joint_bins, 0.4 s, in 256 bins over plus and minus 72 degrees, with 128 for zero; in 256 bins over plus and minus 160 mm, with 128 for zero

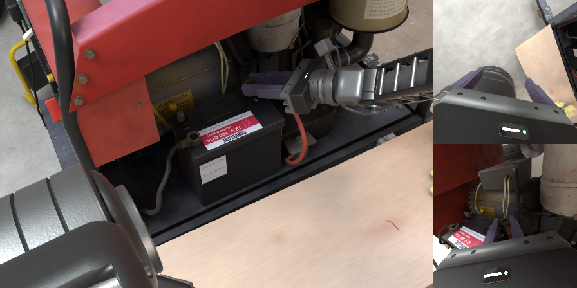R joints 66 74 5 47 96 45 39, 568 -728 208, 93 -17 -33, -18 -98 0, 25. L joints -45 37 -9 90 -12 66 43, 456 -75 473, 0 0 -100, 0 -100 0, 110. Torso joints 278. Camera 360 -23 903, 25 -59 -77, -95 -31 -7

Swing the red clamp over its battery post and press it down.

128 130 128 126 127 129 129 0 128 128 128 128 128 128 128 255 128
